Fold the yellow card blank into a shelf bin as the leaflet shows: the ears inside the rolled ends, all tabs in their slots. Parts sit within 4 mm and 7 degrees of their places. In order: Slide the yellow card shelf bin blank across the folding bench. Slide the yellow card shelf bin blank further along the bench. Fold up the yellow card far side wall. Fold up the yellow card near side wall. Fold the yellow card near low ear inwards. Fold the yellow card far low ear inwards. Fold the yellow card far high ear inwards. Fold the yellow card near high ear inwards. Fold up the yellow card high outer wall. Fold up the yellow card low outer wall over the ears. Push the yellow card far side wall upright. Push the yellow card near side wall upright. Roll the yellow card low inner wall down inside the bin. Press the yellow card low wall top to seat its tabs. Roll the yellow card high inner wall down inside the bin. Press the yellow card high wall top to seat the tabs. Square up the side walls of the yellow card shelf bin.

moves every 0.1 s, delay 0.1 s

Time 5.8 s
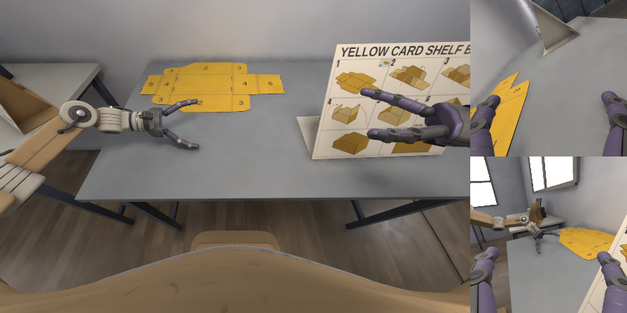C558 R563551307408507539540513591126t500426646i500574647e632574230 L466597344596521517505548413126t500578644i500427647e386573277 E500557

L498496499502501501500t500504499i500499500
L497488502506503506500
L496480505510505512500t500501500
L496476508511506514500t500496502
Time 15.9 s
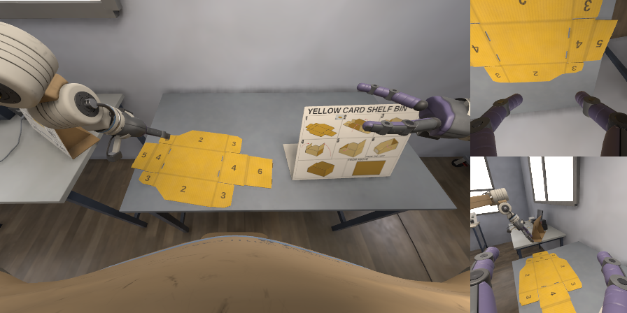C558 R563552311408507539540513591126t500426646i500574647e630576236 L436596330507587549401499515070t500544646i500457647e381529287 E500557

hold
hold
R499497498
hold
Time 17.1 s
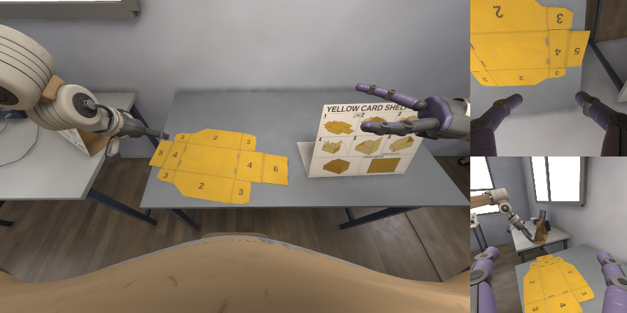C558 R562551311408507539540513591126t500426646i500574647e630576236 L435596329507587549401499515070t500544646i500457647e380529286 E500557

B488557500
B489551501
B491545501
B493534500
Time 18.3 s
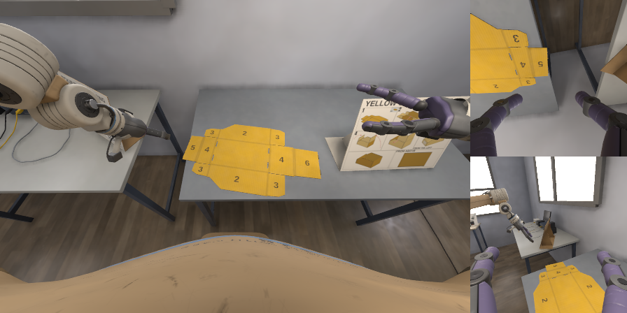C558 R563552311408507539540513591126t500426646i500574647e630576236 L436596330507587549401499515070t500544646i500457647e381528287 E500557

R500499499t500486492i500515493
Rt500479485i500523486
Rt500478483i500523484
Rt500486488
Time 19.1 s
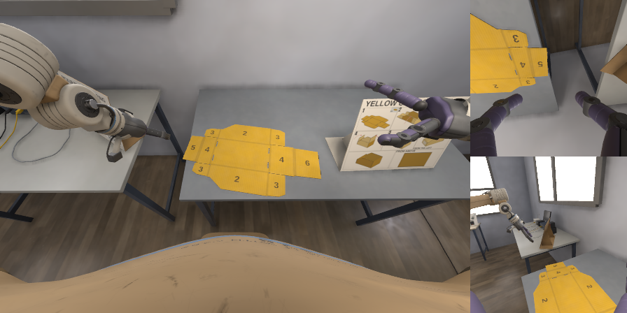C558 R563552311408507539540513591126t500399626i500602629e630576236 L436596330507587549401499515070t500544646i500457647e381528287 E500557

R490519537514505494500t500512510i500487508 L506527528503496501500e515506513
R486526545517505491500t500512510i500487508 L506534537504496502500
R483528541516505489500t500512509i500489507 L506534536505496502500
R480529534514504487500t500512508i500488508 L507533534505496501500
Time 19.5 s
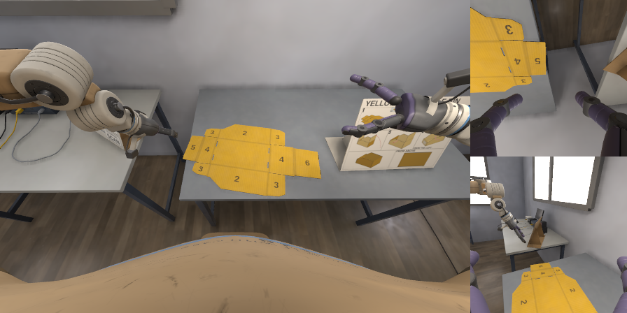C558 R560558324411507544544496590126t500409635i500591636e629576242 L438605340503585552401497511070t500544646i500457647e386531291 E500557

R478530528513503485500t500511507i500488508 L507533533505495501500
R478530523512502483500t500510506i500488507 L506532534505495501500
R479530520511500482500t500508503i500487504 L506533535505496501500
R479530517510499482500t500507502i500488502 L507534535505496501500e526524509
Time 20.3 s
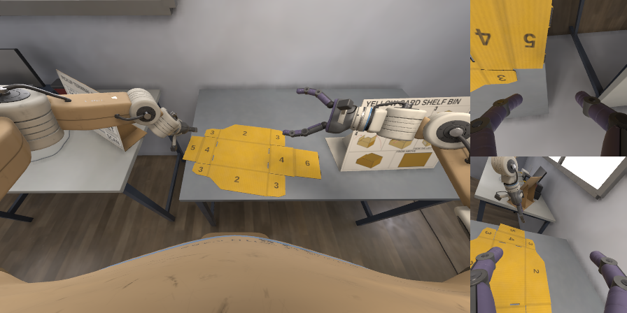C558 R544585343419530550530449580113t500432646i500562647e621580260 L444634369493579561400492498070t500544646i500457647e407551300 E500557

R488526505507496482500t500509500i500488500 L506530532504496501500
R490526504507495482500t500509500i500488500 L504519520504498501500
R492525503507494482500t500508500i500495500
R493525502507494482500t500508500i500496500
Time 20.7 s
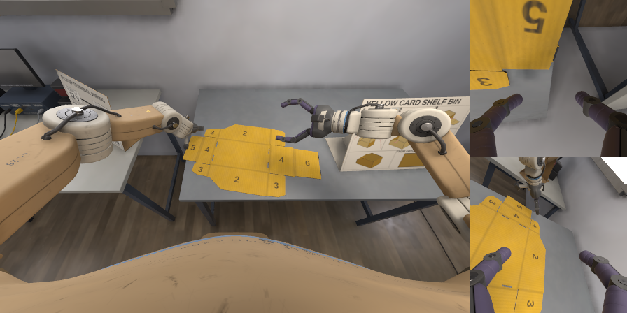C558 R539598346425545549510435575088t500443647i500547647e617580266 L446646382488575565401491492070t500544646i500457647e424562300 E500557

R495524502507494482500t500508500
R498523502507493483500t500509500 L500499499
R499523502506493482500t500504500i500487499
R501523502506493482500i500499500
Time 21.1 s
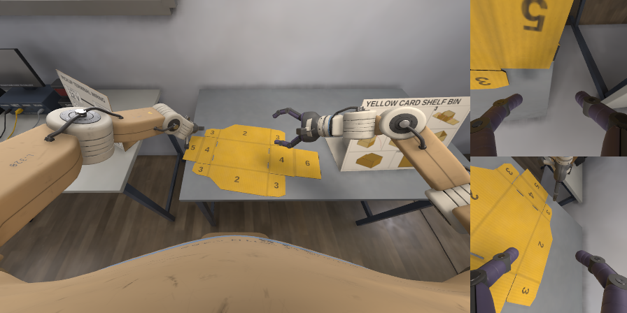C558 R538609348434558547485428568074t500453647i500544647e614579271 L446646383488575565401491492070t500544646i500457647e425562300 E500557

R503521503506493483500t500501499
R505521503506492483500
R506520503505492483500
R508520503505492482500 L499498498
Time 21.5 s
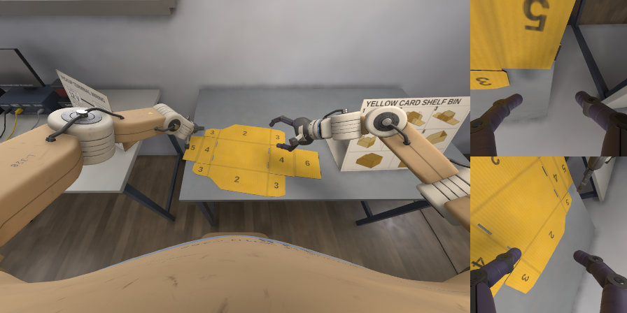C558 R539620349445569546460429558069t500456646i500542647e611578274 L446647383488575565401491492070t500544646i500457647e425562300 E500557

R509519503505492482500
R511517503505492483500
R512517504505492483500
R514516505505492482500
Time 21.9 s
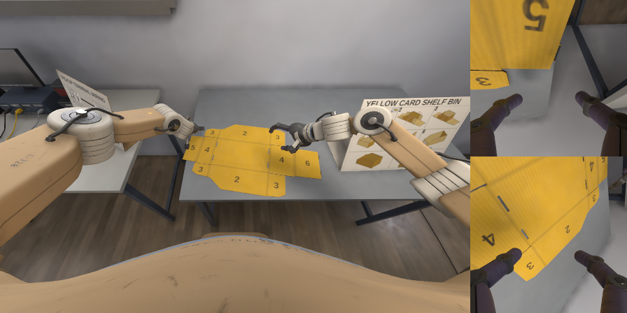C558 R544629351458578545437439547069t500456646i500542647e609577278 L446647383488575565401491492070t500544646i500457647e425562300 E500557

R515515506505492482500
R517514507505492482500
R518513508504492483500
R519512508504492482500
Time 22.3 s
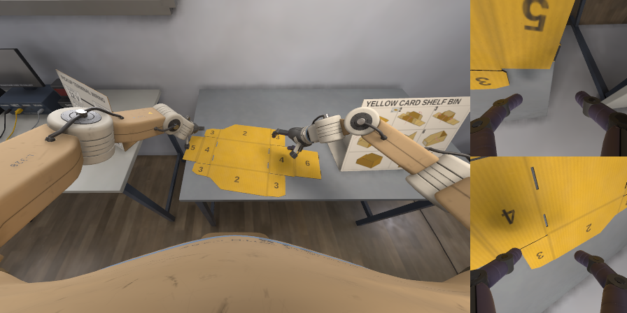C558 R551636354473584547418454535069t500456646i500542647e607576280 L446647383488575565401491492070t500544646i500457647e425562300 E500557

R520511508504492482500
R521510508504492482500
R522509510504492482500
R522507511503492482500
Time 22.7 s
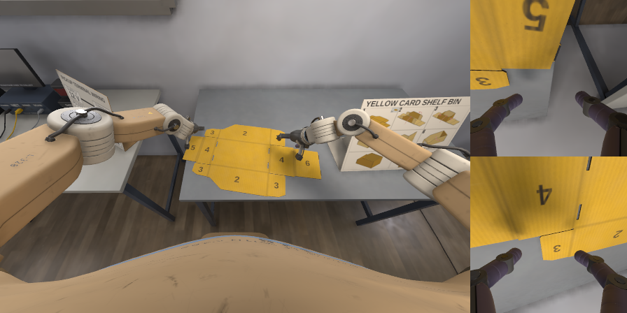C558 R560642358489586549405476522069t500456646i500542647e605574283 L446647383488575565401491492070t500544646i500457647e425562300 E500557

R523507511503492482500
R524505512503493482500
R523503511503494483500
R514500507502496489500
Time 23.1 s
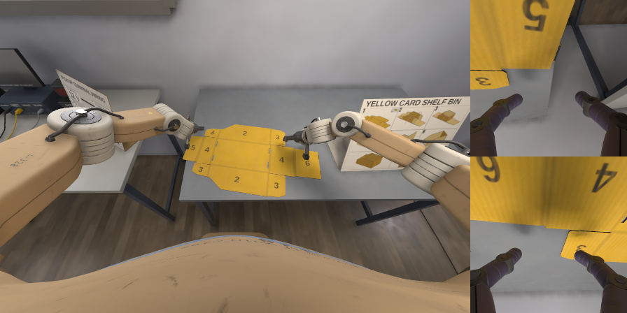C558 R570645364506585553400501510069t500456646i500542647e603572285 L446647383488575565401491492070t500544646i500457647e425562300 E500557

R505499502
hold
hold
hold
L499498498
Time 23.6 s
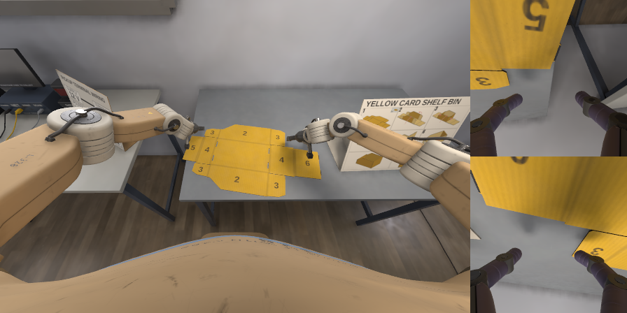C558 R574646366512583554401511506069t500456646i500542647e603571286 L446647383488575565401491492070t500544646i500457647e424562300 E500557

R498497497 L498497497
L498496496
hold
hold
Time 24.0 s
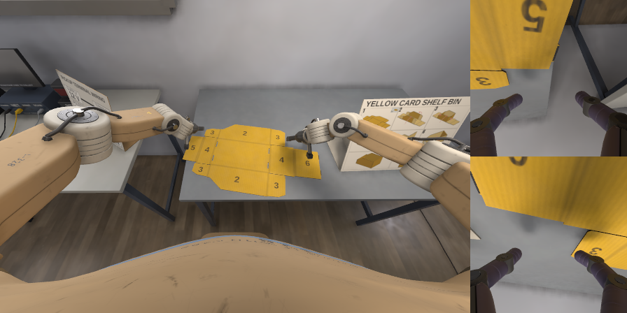C558 R574646365512583554401510506069t500456646i500542647e603571286 L446646382488575566401491492070t500544646i500457647e423562300 E500557

R499500499 L499500499
R500510499 L500510499498499500500
R501520499 L501520499497499500500
R501520499 L501520499497500500500
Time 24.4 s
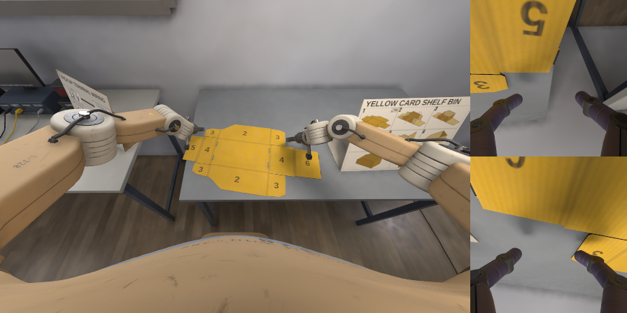C558 R574649366512583554401510506069t500456646i500542647e602572286 L446649382488576564401491492070t500544646i500457647e426563299 E500557

R501514497 L500513497498500500500
R498507490 L498506489
R497501482500500500500 L496501478499500500500
R496500475498500500500 L493501467497500501500
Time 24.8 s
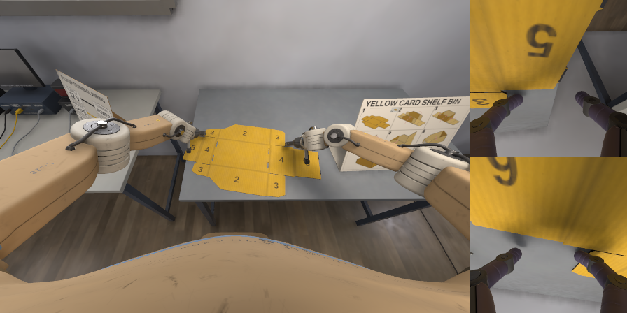C558 R574654364512583555401510507069t500456646i500542646e601575285 L446654381488577562401491491070t500544646i500458647e431568298 E500557

R496500472i500502500 L492501459495500501500e467491501
R496500469497499499500 L492501452494500501500e467492498
R495500468497499499500 L492501450494501501500e471495496
R495500468497500499500 L492501450494501501500i500499500
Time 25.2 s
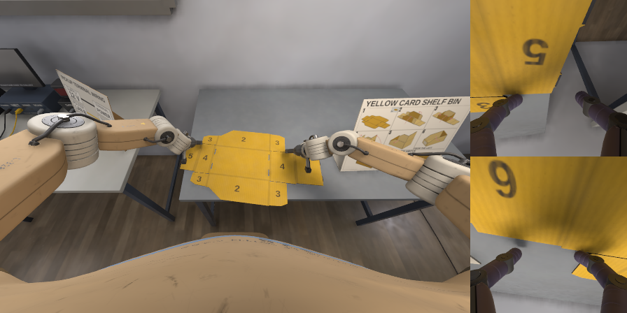C558 R573654353511584552401510506069t500456646i500542646e606576281 L444654364488580558401491492070t500544646i500457647e415564298 E500557

R495500467497500499500i500502501 L492500450493500501500
R495500467496500499500i500503501e505502494 L493500449493500501500
R495500468 L493500452494500501500
R496500471497500499500 L493500456494500501500
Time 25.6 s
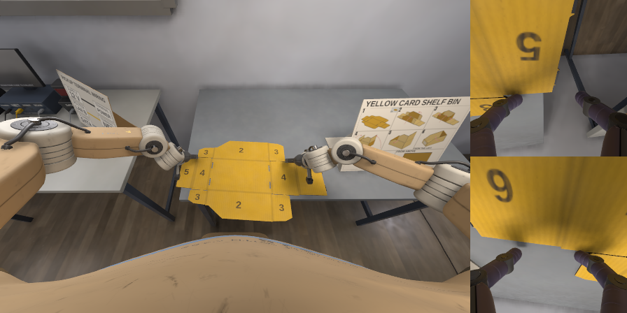C558 R570654340512586549401510506069t500456646i500542647e610577277 L442654344488585552401491493070t500544646i500457646e405563295 E500557

R496501475 L494500462495500501500e493502496
R497501481498499500500 L496500471496501502500
R498501486498499499500 L497500480i500499501
R500500492 L498501489498500501500
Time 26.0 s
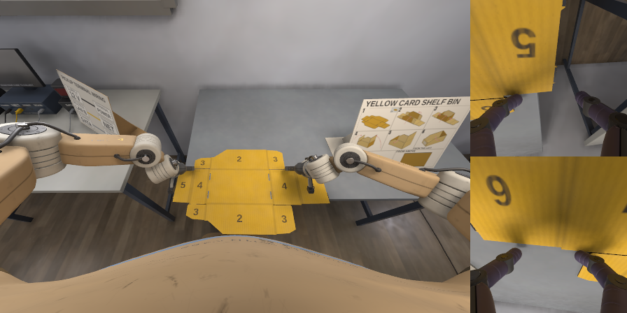C558 R569654332511587548401509506070t500456646i500543647e612579274 L440654331488587548401490494070t500544646i500457646e400564293 E500557

R500498497 L499499495
R501487504 L500488503
R502476510 L501476509
R501479509i500499500 L502479508
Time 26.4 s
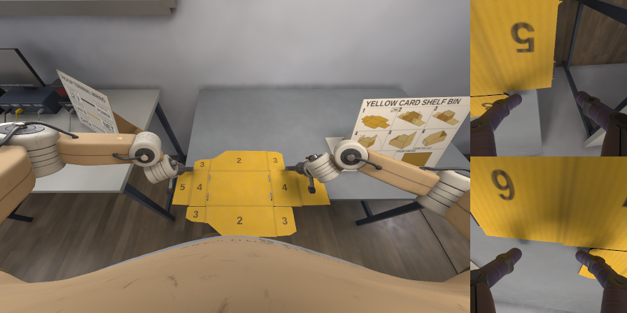C558 R569651332512588547401510505071t500456646i500544647e611579274 L440651331488588546401490493071t500544646i500456647e400564293 E500557

L501490503i500501500
R500498499
hold
hold
R500498499
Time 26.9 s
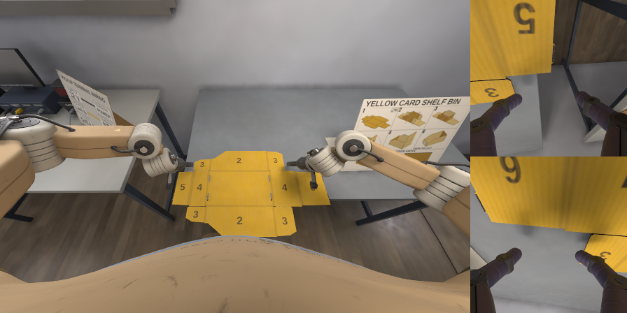C558 R570647334512588547401511505071t500456646i500544647e610578276 L440647333487588546401489493071t500544646i500457647e400561294 E500557

L500499499
L500500500
hold
L500499499
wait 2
R492481490497499506500e503489507 L506488508498503493500
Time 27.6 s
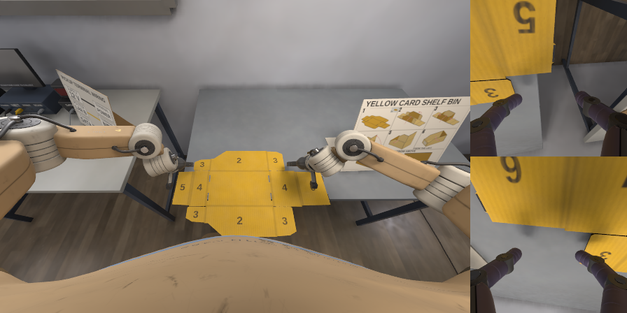C558 R570647334512588547401511505071t500456646i500544647e610578276 L440648333487588546401489493070t500544646i500457647e401561294 E500557

R485466480494497511500e509475513 L513479517497505486500
R481465468493497513500e514469512 L519479521496507483500
R478476459492497513500e514472507 L524488520496507483500
R476484454491497514500e514475502 L527493520496507482500
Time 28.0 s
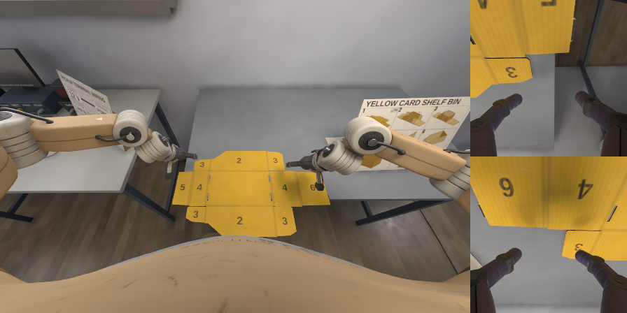C558 R563637324497591541400496501071t500456646i500544647e614570279 L447642340507591542400507501070t500544646i500457647e395557293 E500557

R475489454491497514500e513478500 L528497518496507482500
R473492453491496514500e512486496 L528500516497507482500
R472495454491496514500e510497491 L528502514497507482500
R471498454491496515500 L528503513496507482500
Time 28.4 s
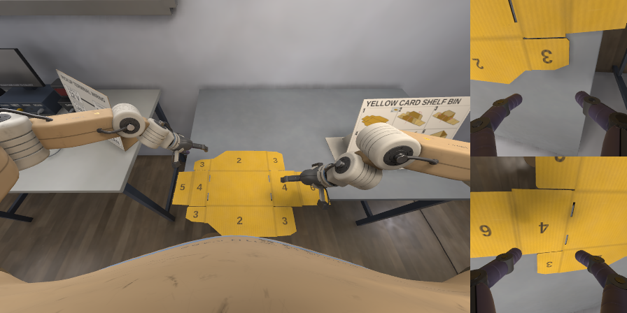C558 R552633305477593530403477498071t500456646i500544647e619561279 L459641347533588535406532509070t500544646i500457647e395558292 E500557

R471501455491496515500 L528506511496507482500
R471504459492496514500 L528507509497507483500
R469508460492497514500 L528509506497507483500
R467511462492497515500 L528511503496506482500
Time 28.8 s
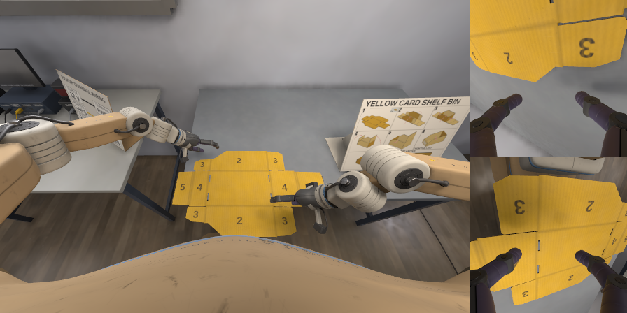C558 R539634287458589517409458497071t500456646i500543647e622566273 L472644352557578525418555516070t500544646i500457647e401563293 E500557

R468515467493496515500 L525510501496505484500
R467520472493496515500 L516506499498504490500
R468522479493497514500
R478515488495498509500 L500499498500500499500
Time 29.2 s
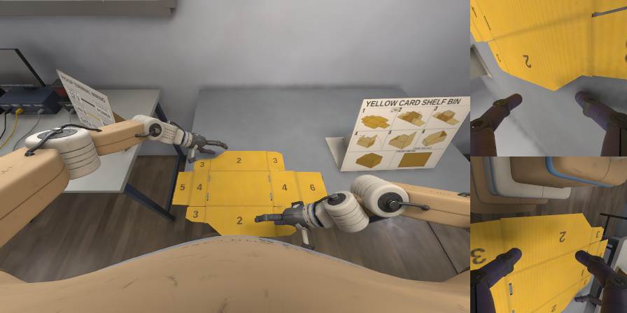C558 R525641275440580505420440499071t500456646i500543647e622576263 L481648352572568517430569518070t500543646i500457647e412570295 E500557

R491506495
R499500498500500501500
hold
hold
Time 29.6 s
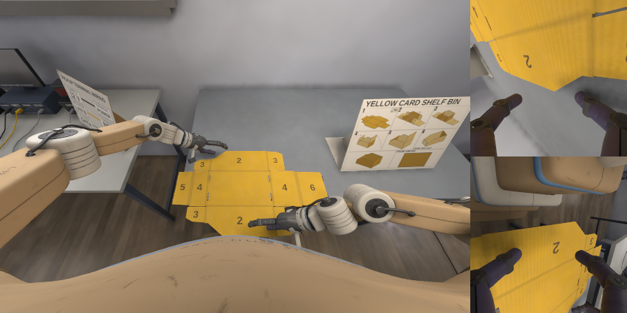C558 R522644273436577502423436500071t500456646i500543647e620580261 L481648352572567517431570518070t500543646i500457647e413570294 E500557

R499499500
Lt500501500
R500504500
R500512500 Lt500502500
R500517501
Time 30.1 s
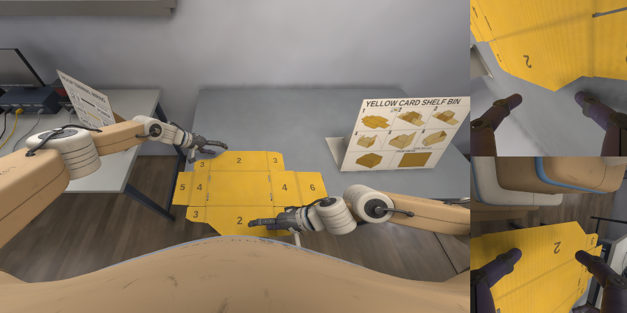C558 R522646273436577502423436500071t500456646i500543647e620580260 L481648352572567517431570518070t500543646i500457647e412570294 E500557

R500519501
R500520501
R500520501t500500501
R500515501 L506499498
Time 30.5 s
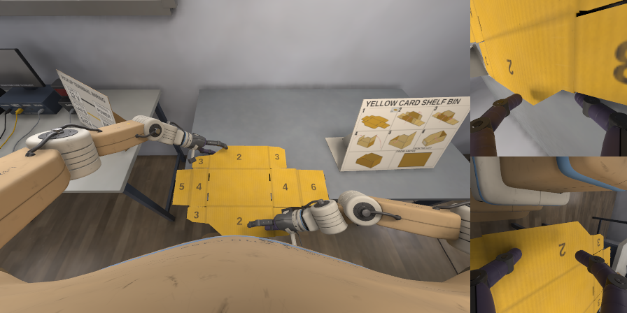C558 R521654274436577502423436500070t500456646i500543647e618583259 L481648352572567517431570518070t500543646i500457647e412570295 E500557

L519499496
L530499494
Rt500499500 L534500493i500501499
R500493498 L525500494
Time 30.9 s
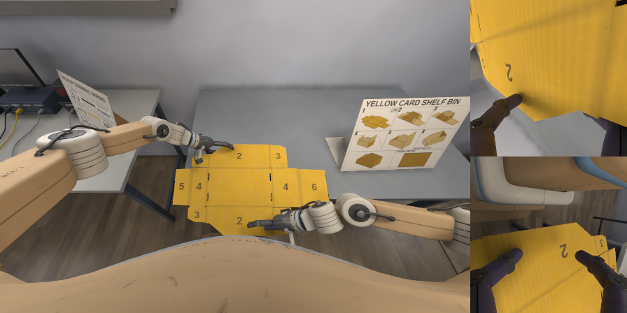C558 R522657274436577502423436500069t500457646i500543647e617585258 L490648351572567517431570518070t500543646i500457647e416571295 E500557

R500481497 L512499496t500502500
R500472497
R499470497
R498470507500500498500
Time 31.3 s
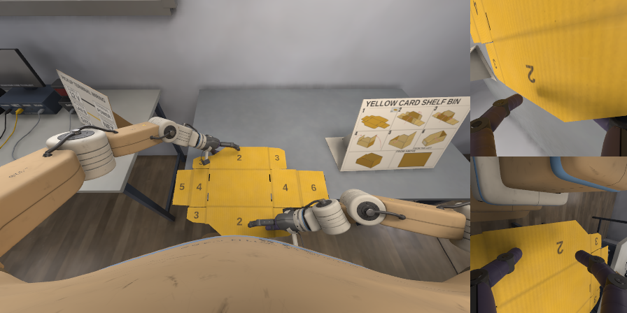C558 R522649273436577503423436500070t500457646i500543647e619582259 L494648350572567517430570518069t500543646i500458646e420571295 E500557

R496471526500500495500 Lt500503500
R494476542500499492500
R492483550500499491500
R490490552499500491500
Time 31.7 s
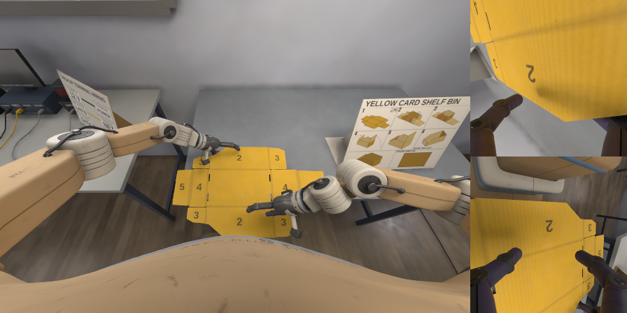C558 R520639286442581503419442499070t500456646i500543647e616578270 L494648350572567517430570518069t500543646i500458646e420571295 E500557

R490497552499500490500
R489507549500500490500
R489520544500500491500
R491525530500500493500
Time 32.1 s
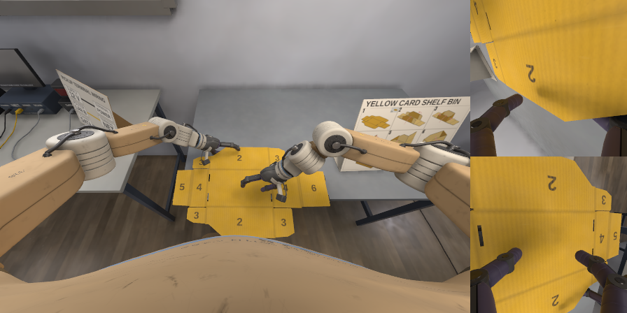C558 R516640307453588501412453500070t500456646i500543647e601573287 L495648350572567517430570518069t500543646i500458646e420571295 E500557

R496522514501500496500
R499517502
R501516498
R500513498
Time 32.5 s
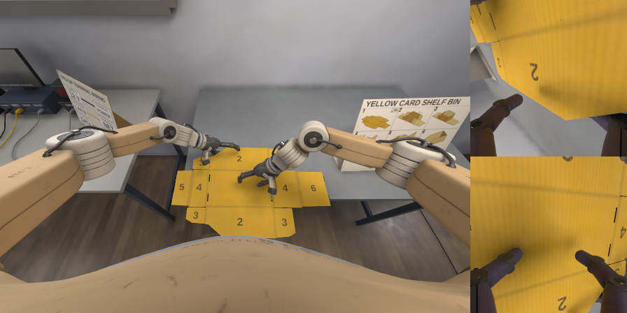C558 R515649313458591501409458500069t500458646i500543647e592574290 L494648350572567517431570518069t500543646i500458646e420571295 E500557

R499510498 Lt500503501
Rt500495501
Rt500494501
Rt500493501
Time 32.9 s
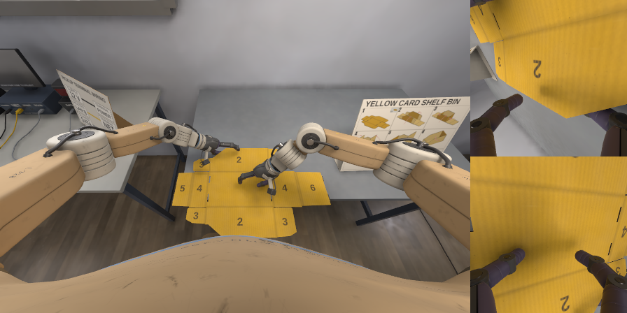C558 R515651314459591502409459500066t500461645i500543647e591575290 L494648351572567517431570518069t500543646i500458646e420572295 E500557

Rt500492502 L501493497t500504500
L502483493
Rt500491502 L505472487
Rt500490502 L508465481t500498500e474487500
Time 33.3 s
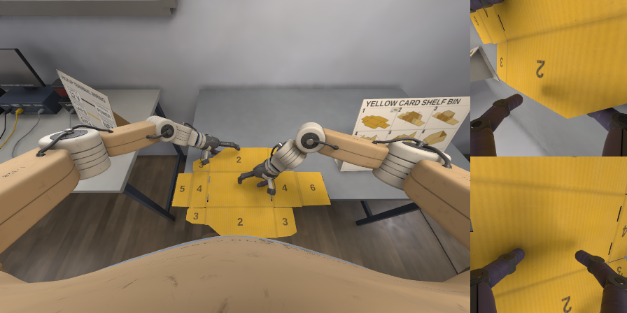C558 R515651313459591501409459500066t500460645i500543647e591575290 L495644349572567517431570518075t500549646i500458646e417571295 E500557

Rt500490501 L510464474496498501500t500496500
Rt500490501 L511468469490494504500t500494500
Rt500489501 L508477465489494504500t500493501
L504486461
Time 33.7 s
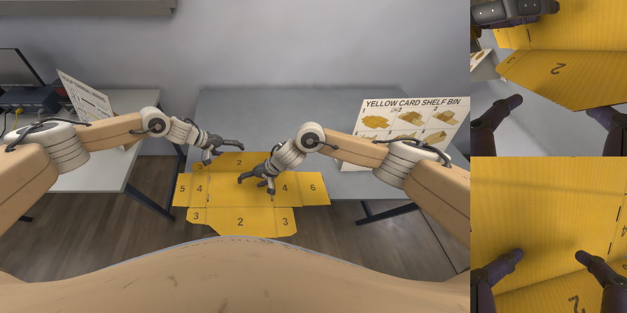C558 R515650314460591501409459500068t500459646i500543647e591575290 L498631338569571515428569509073t500547646i500458646e408566295 E500557

Rt500489501 L501494460498499501500t500495500
Rt500488501 L500501464
L500504474
Rt500488501 L500502486
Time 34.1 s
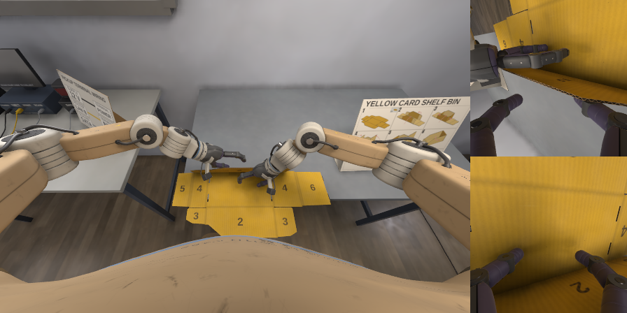C558 R515650314459591502409459500068t500459646i500543647e591575291 L499630324568572515427568506067t500542646i500458646e402567292 E500557

Rt500487501 L497498505t500501500
L492493528t500501500
L488492539t500502500
Rt500487501 L488497534t500502500e507487509
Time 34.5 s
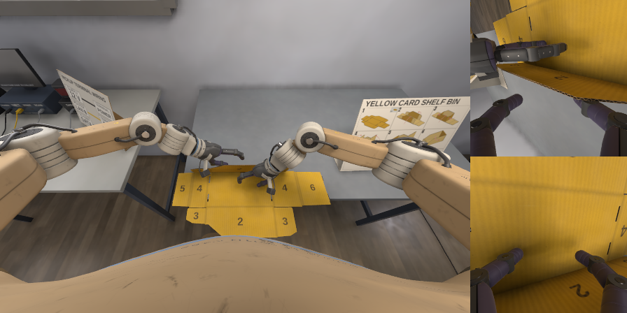C558 R515650314459591502409459500069t500458646i500543647e591575291 L497629329568572514427568506067t500541646i500458646e402567293 E500557

Rt500486500 L488501529t500502500
R501507497 L489502528t500502500
L483496518
L473484500
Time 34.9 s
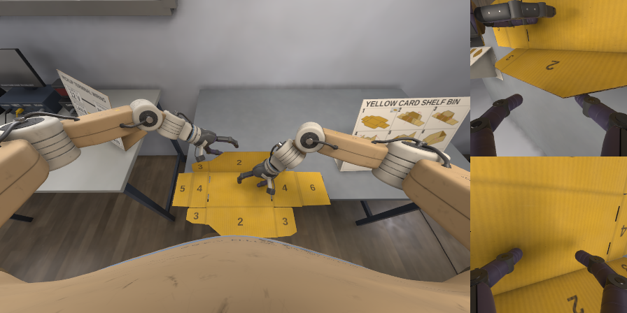C558 R515650314459591502409459500069t500457646i500543647e591575291 L491630342568572514427568506069t500543646i500458646e405563296 E500557

L468478481499500501500
L469481467
L476488457499500501500
L482495453499500501500
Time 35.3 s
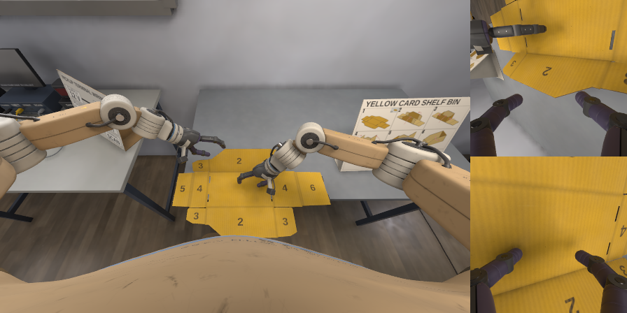C558 R515650314459591502409459500070t500457646i500543647e591575290 L479623333567573514426567505070t500544646i500458646e393559291 E500557

Rt500488501 L488501451498501501500
L492505449e479502480
Re503502498 L495508449499501501500
L498511450
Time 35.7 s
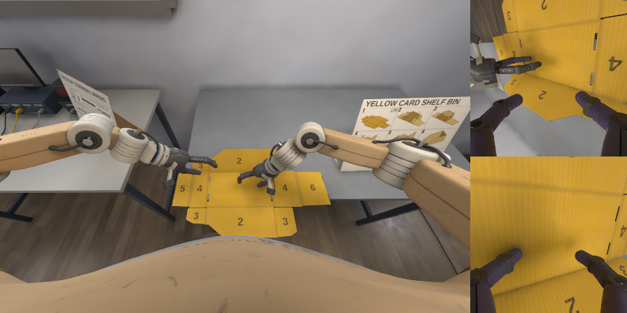C558 R515650314459591502409459500069t500457646i500543647e591575291 L474624312566574512425566504070t500544646i500458646e381559281 E500557

Rt500488501 L501514451499501501500
L504516451498501501500
L506518453
Rt500489500 L508521454499500501500
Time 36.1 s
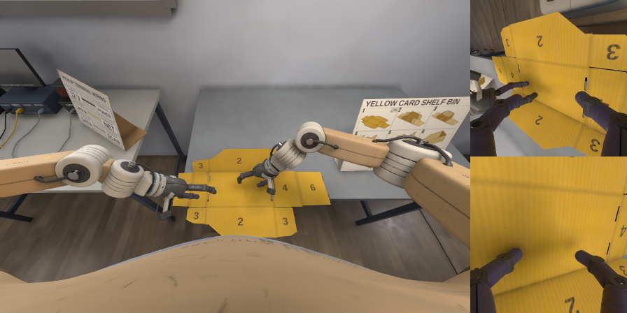C558 R515650314459591502409459500069t500457646i500543647e591574291 L474630292565575511424565504070t500544646i500458646e376564273 E500557

L511523457499500501500
L514526458
L517529462499501501500
Rt500489501 L520532465e517531485
